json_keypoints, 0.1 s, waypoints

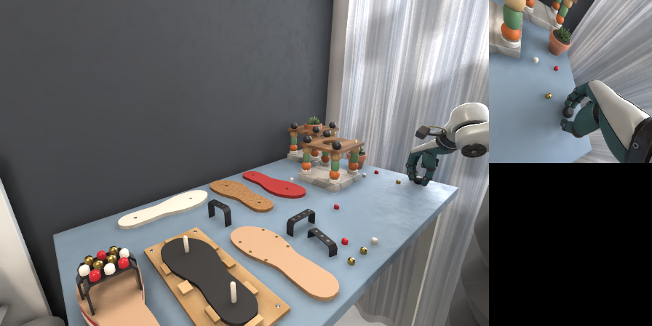R 307 -512 17, 0 0 -100, 76 -65 0, 28, tips 15 23 124, 24 65 125, 6 68 125, -10 40 66, -22 39 59. Base. Camera 141 373 346, 69 -64 -33, -69 -72 -4
{"arm": {"points": [307.1, -511.8, 137.3, 288.9, -496.3, 17.2, 325.9, -527.6, 17.3], "thumb": [15.3, 23.3, 124.0], "index": [24.1, 65.4, 125.3], "middle": [5.9, 68.1, 124.9], "ring": [-9.9, 39.9, 65.5], "little": [-21.6, 38.8, 59.1]}, "base": [0.0, 0.0, 0.000]}

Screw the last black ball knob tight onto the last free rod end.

{"arm": {"points": [307.8, -511.7, 138.2, 292.4, -498.4, 18.1, 323.9, -525.9, 18.3], "thumb": [15.4, 22.2, 124.0], "index": [24.1, 57.4, 125.3], "middle": [5.9, 61.6, 124.9], "ring": [-9.9, 40.0, 65.1], "little": [-21.4, 38.8, 59.1]}, "base": [0.0, -0.3, 0.000]}
